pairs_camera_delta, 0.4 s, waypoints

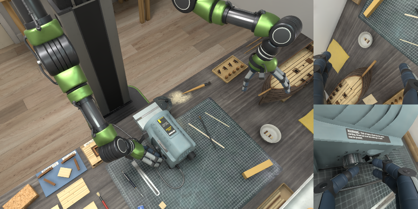R 7 219 910, 79 41 45, 32 35 -88, 25, tips 0 -22 145, 12 20 147, -12 20 147. L 407 -62 836, 37 71 60, -83 -3 55, 126, tips 0 75 145, 12 -74 147, -12 -74 147. Base. Camera 934, 0 -52 -85

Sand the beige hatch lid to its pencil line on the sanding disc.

R: position x=-26 y=+2 z=-13 rotation rx=+0.0 ry=-0.2 rz=-0.2 grip=-1 thumb thumb_x=+0 thumb_y=+0 thumb_z=+0 index index_x=+0 index_y=+0 index_z=+0 middle middle_x=+0 middle_y=+0 middle_z=+0 | L: position x=+1 y=+0 z=+1 | base forward=+0 left=+0 turn_left=+0.0
